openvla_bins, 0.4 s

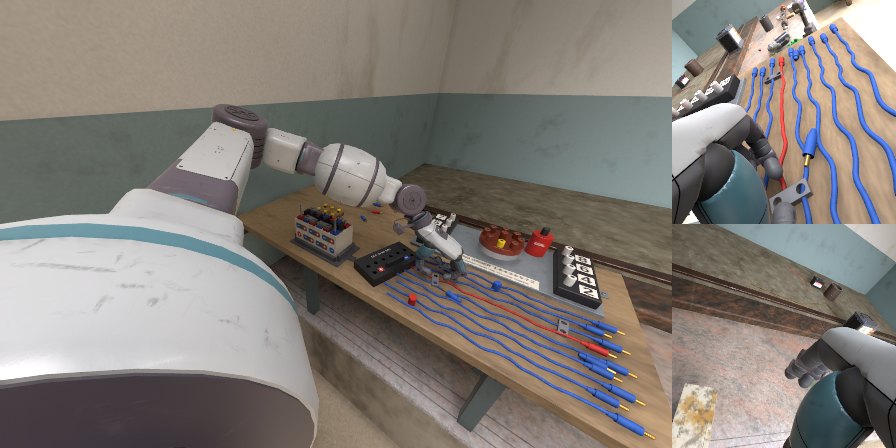R 677 154 8, 0 86 52, 94 -17 29, 119, tips 21 -14 152, 30 130 154, 6 130 155. L 295 155 673, 3 86 50, -92 -17 36, 15, tips 24 -33 133, 26 -83 135, 8 -54 93. Base. Head 70 31. Camera 495, 0 -86 -52

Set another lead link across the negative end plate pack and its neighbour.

128 128 128 128 128 128 255 128 128 128 128 128 128 128 128 128 128 137 133 128 128 128 32 128 128 128 128 128 128 128 128 128 128 128 128 128 128
